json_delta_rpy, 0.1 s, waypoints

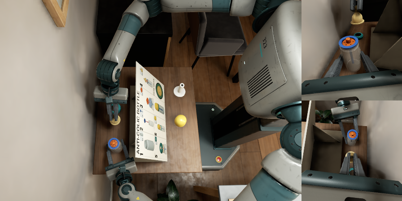R 633 72 180, 3 40 -91, 100 -8 0, 11. L 636 175 56, 30 -82 -50, -94 -34 0, 61. Base. Camera 501 321 1068, -4 -35 -94, -100 1 4

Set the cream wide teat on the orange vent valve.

{"right": {"position": {"x": 0.4, "y": 73.6, "z": 14.8}, "rotation": {"roll": 0.1, "pitch": -0.1, "yaw": 0.3}, "grip": 0.06}, "left": {"position": {"x": 0.1, "y": 0.1, "z": 0.1}, "rotation": {"roll": 0.2, "pitch": 0.1, "yaw": 0.4}, "grip": 0.43}, "base": {"forward": -0.4, "left": -0.5, "turn_left": 0.0}}
